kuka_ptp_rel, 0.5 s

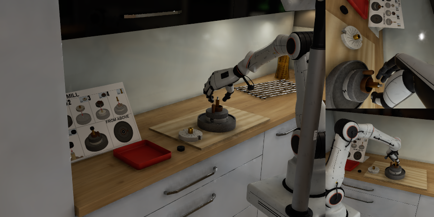R joints 14 14 102 44 41 -137, 735 -63 163, 52 -27 -81, 46 89 0, 43, tips 21 34 176, 30 98 178, 6 98 178, -18 99 173, -39 102 155. Torso joints 503. Base. Camera -901 1116 783, 84 -44 -32, -46 -89 0

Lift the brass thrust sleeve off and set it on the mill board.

PTP_REL {A1 0.02, A2 0.52, A3 0.71, A4 1.73, A5 -0.79, A6 -1.63}
GRIP(40.0)
SET_thumb({thumb_x 0.5, thumb_y 1.9, thumb_z 0.0})
SET_index({index_x 0.0, index_y -1.2, index_z 0.0})
SET_middle({middle_x 0.0, middle_y -3.5, middle_z -0.1})
SET_ring({ring_x 0.0, ring_y -3.0, ring_z 0.0})
SET_little({little_x 0.0, little_y -2.2, little_z 0.0})
